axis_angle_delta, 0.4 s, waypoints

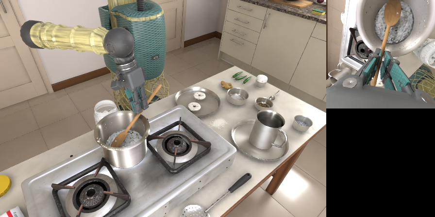R 776 -462 280, 22 10 -97, -97 -13 -23, 11. Camera 1306 -749 785, -61 45 -65, 59 81 0

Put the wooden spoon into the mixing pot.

position: 0.0 0.0 0.1; rotation: -0.17 0.90 0.39 0.4; gripper: 4.0
